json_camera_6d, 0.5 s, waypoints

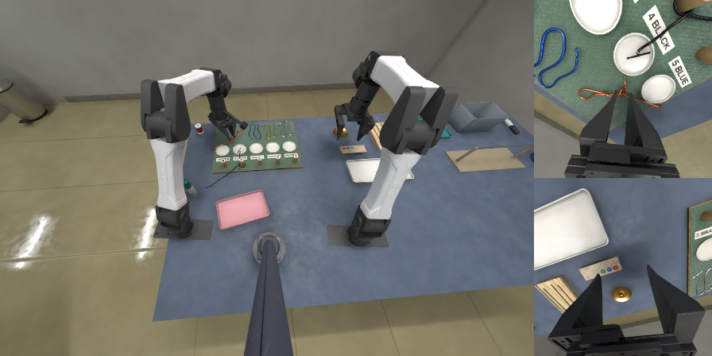R 314 -154 684, -4 55 84, -100 -6 -1, 75. L -156 -180 783, 1 50 87, -72 60 -34, 20. Camera 620, 0 -51 -86
{"right": {"position": [0.314, -0.154, 0.684], "rotation": [-0.041, 0.836, -0.547, -0.998, -0.055, -0.010], "gripper": 0.075}, "left": {"position": [-0.156, -0.180, 0.783], "rotation": [0.691, 0.624, -0.366, -0.723, 0.600, -0.342], "gripper": 0.020}}

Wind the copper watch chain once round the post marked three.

{"right": {"position": [0.314, -0.154, 0.684], "rotation": [-0.041, 0.836, -0.547, -0.998, -0.055, -0.010], "gripper": 0.075}, "left": {"position": [-0.157, -0.165, 0.804], "rotation": [0.691, 0.620, -0.372, -0.723, 0.594, -0.352], "gripper": 0.020}}
